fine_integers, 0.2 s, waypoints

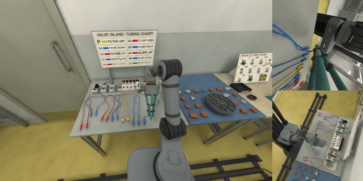R 342 33 82, -75 10 -66, -44 -81 38, 14. Base. Head -5 44. Camera 21 162 633, 72 -6 -69, -9 -100 0
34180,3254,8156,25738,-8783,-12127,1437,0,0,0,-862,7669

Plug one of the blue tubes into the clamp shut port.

36833,2623,12504,26530,-8852,-10530,45,-1,0,0,-862,7674
